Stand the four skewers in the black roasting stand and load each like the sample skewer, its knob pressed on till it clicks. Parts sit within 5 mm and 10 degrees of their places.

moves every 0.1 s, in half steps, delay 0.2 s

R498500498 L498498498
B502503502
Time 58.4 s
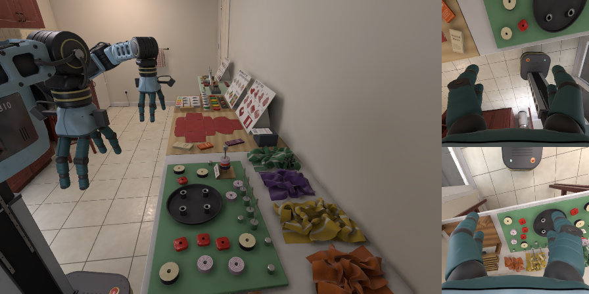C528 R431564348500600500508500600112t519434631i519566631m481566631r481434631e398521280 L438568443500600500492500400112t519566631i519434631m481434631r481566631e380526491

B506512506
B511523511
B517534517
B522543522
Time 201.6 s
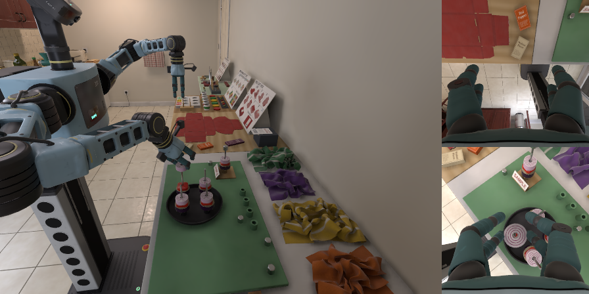C528 R468600409530581549585500448031t519477631i519524631m481525631r481475631e416548315 L450567520500600500512500401112t519566631i519434631m481434631r481566631e384525556

hold
hold
R498504500498498500500m500489497r500511498
R498510500
R498516500
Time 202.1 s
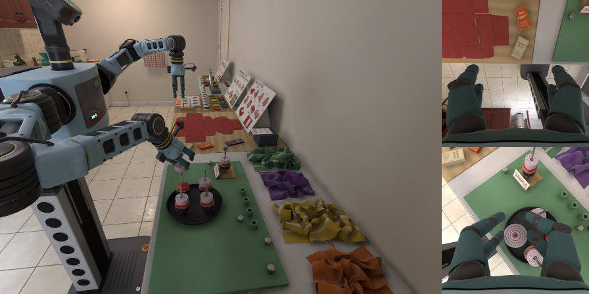C528 R468600409530582550586500448031t519477631i519524631m481525631r481475631e416548315 L450567520500600500512500401112t519566631i519434631m481434631r481566631e383525556

R498522500
R498532498m500488497r500512497
R498542498e508504504
R496550498
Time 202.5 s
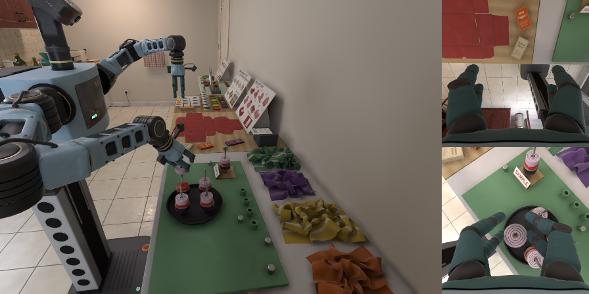C528 R468603409529582549586500449031t519477631i519524631m481525631r481475631e417548315 L450567520500600500512500401112t519566631i519434631m481434631r481566631e383525556

R498552500
R498552500m500487497r500513497
R498550500r500513496
R496542498
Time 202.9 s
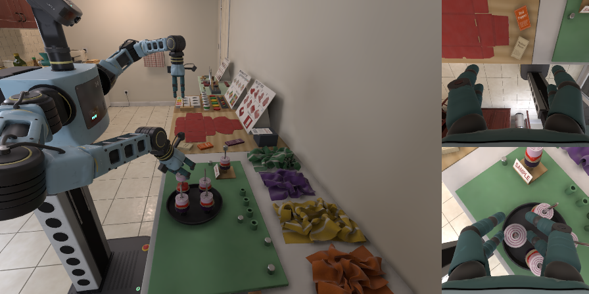C528 R468612409529582549586500449031t519477631i519524631m481525631r481475631e418550316 L450567520500600500512500401112t519566631i519434631m481434631r481566631e384525556

R496530498
Rm500486496r500513496
hold
R498502500r500514496
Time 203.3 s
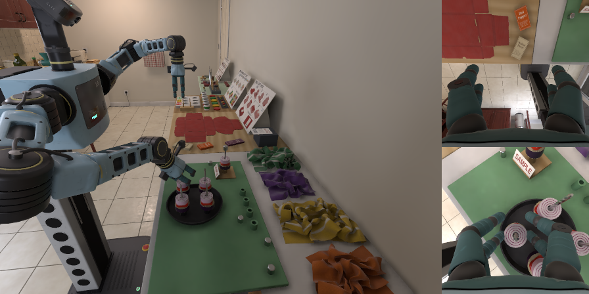C528 R468618409529582549586500449031t519477631i519524631m481525631r481475631e419552316 L450567520500600500512500401112t519566631i519434631m481434631r481566631e384525556

Rm500485496
hold
hold
hold
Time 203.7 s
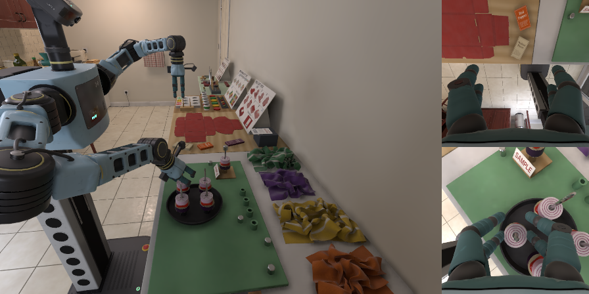C528 R468619409529582549586500449031t519477631i519524631m481525631r481475631e419552317 L450567520500600500512500401112t519566631i519434631m481434631r481566631e384525556

Rm500484496
R498500500r500515496
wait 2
Rt500488500i500512500m500495498r500503498
Rm500497498r500501498
Rm500499498r500500499
Rm500501499r500499499
Rm500502499r500498500
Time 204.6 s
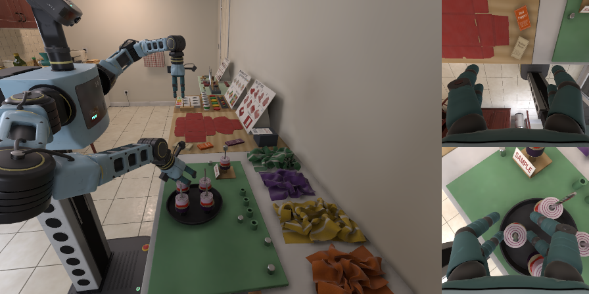C528 R468619409529582549586500449050t519467631i519533631m481526631r481473630e419552317 L450567520500600500512500401112t519566631i519434631m481434631r481566631e384525556

R498496500m500504500r500496500
R498482500m500506500r500495500
R498470500m500507501r500494501
R498472500r500495501
hold
